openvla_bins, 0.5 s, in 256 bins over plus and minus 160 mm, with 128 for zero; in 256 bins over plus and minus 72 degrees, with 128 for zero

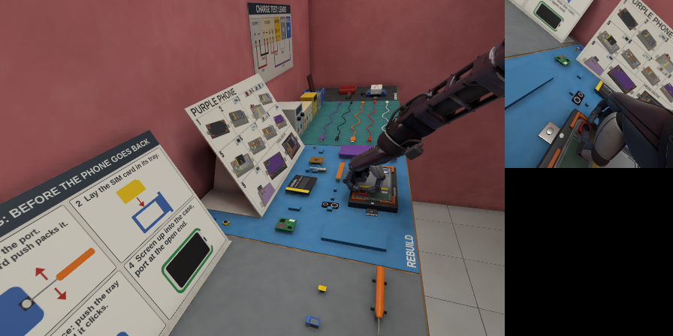R 260 57 649, 10 92 38, -90 -8 43, 7, tips 14 25 91, 15 51 92, 5 37 54, -9 35 48, -18 34 43. Base. Camera 1201, -12 -89 -45

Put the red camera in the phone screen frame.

129 131 129 128 128 128 0 128 128 128 128 128 128 128 128 128 128 128 128 128 128 128 128 128 128
